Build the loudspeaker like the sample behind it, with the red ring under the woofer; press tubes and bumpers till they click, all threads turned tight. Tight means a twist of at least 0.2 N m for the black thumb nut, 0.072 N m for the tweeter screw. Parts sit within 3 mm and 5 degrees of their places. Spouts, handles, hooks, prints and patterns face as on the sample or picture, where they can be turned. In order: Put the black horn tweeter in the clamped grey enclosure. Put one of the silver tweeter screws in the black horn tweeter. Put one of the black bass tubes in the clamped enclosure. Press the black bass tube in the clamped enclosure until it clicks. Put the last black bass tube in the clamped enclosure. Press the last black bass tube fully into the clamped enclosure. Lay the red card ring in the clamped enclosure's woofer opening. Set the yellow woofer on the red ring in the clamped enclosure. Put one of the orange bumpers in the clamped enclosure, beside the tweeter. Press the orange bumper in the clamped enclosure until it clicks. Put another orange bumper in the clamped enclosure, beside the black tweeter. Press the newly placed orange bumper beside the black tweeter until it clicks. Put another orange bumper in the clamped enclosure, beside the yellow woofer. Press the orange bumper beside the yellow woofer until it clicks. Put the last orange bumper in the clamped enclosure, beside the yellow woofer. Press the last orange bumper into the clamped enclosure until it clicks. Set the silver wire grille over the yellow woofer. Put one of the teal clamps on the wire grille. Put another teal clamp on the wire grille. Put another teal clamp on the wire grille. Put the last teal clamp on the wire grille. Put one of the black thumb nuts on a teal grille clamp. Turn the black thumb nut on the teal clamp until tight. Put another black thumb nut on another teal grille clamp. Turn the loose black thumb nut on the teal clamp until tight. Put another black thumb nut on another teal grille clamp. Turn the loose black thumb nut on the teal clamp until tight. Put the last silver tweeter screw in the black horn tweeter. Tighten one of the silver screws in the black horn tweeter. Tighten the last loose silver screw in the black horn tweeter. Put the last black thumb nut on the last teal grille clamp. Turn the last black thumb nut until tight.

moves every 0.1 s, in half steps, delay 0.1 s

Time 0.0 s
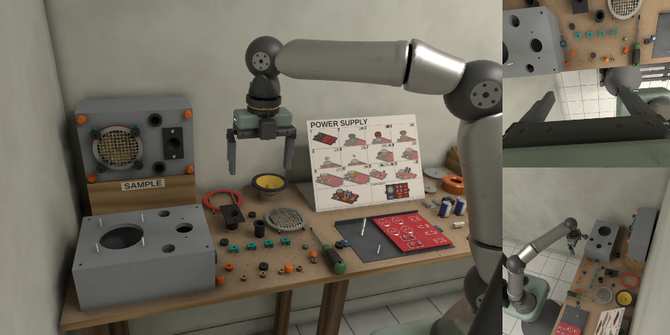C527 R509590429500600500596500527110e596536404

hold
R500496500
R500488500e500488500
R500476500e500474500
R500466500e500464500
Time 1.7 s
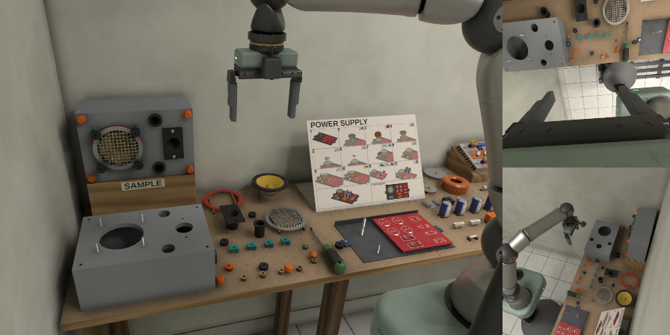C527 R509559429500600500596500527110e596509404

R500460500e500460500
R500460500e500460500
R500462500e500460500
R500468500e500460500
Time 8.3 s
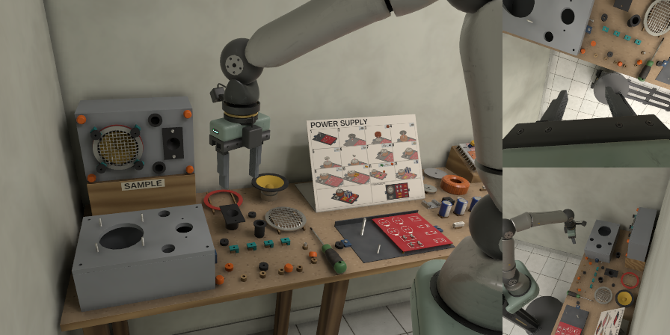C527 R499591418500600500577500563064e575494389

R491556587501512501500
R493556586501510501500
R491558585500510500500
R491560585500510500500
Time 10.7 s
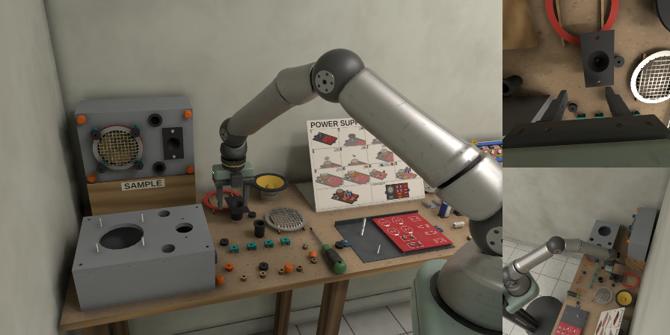C527 R493645483500600500595500530059e545536429

R508414476
R510418469
R508432468500502500500
R507452472
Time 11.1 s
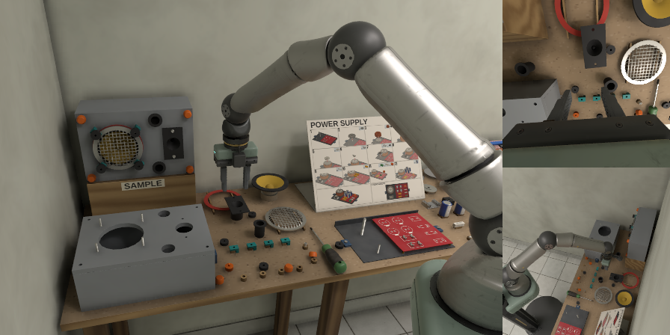C527 R495627477500600500596500529050e550523421

R505482482
R503506492
hold
R500504500
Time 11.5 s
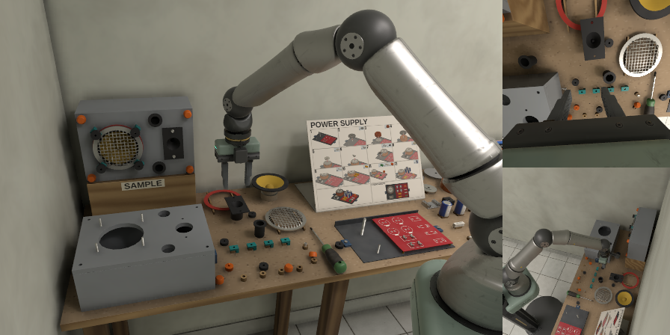C527 R495625474500600500596500528050e551521419

R500502500500502500500
hold
R500500500
R501498501
R501488504
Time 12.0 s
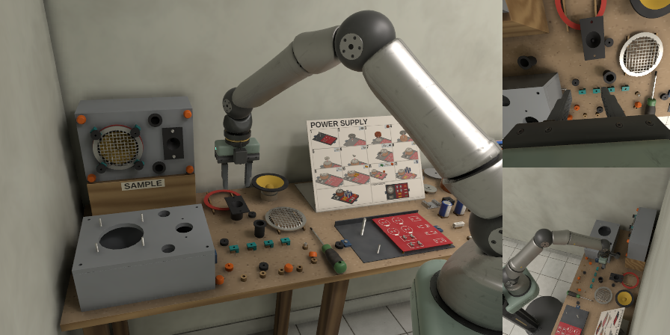C527 R495625474500600500596500528050e551521419

R500482511500498500512
R500502535
R498532559500498500505
R499556566
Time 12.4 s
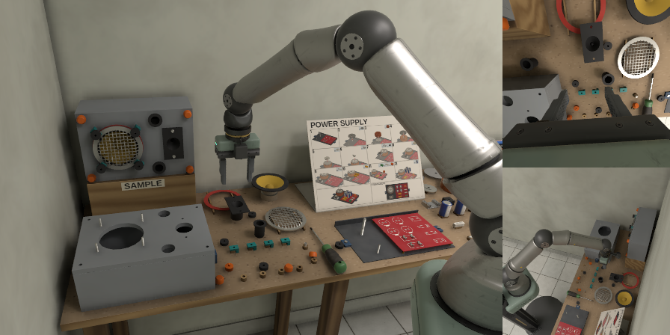C527 R495624478500600500596500528062e551522421

R501568562500498500500
R499574555
R500574544500498500500
R500564530
